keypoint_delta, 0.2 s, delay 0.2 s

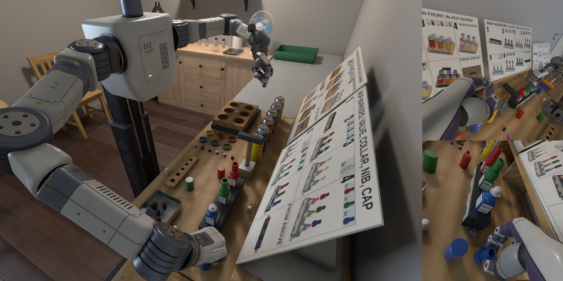R -17 559 256, 0 100 0, 76 0 65, 16, tips 15 29 125, 24 60 126, 6 59 126, -10 41 66, -22 39 59. L 159 317 805, -56 64 -52, -68 0 74, 0, tips 33 -78 95, 28 -110 121, 5 -40 64, -9 -38 59, -22 -37 55. Base. Camera 601, 0 60 80, 100 1 0

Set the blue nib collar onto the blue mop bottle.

R503452515519500506483500495t501515496i499493498m500496497r500500496l501500497 L500500500t500500500i500500500m500500500r500500499l500500500 B500500500
